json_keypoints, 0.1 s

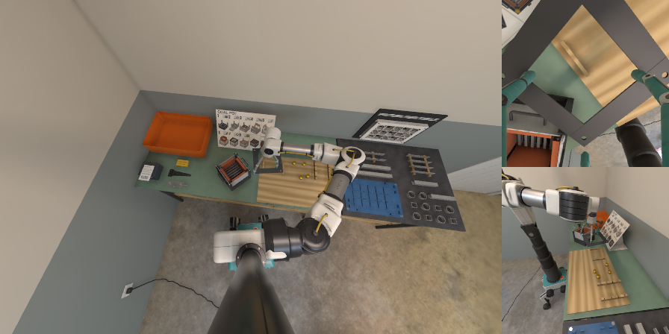R 475 -120 951, -11 12 -99, -97 -24 8, 172, tips 0 -92 201, 78 41 202, -84 48 199. Base. Camera 37 -14 1974, 39 -2 -92, -7 -100 0
{"arm": {"points": [488.0, -133.7, 1069.9, 567.4, -96.4, 943.8, 382.1, -143.1, 959.1], "thumb": [0.0, -91.9, 200.9], "index": [78.2, 40.8, 201.7], "middle": [-84.0, 47.9, 199.5]}, "base": [0.0, 0.0, 0.000]}

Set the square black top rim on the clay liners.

{"arm": {"points": [475.7, -67.6, 1109.0, 548.4, -17.0, 982.4, 371.5, -97.1, 998.7], "thumb": [0.0, -115.6, 190.9], "index": [106.7, 75.2, 182.2], "middle": [-84.0, 47.8, 199.6]}}
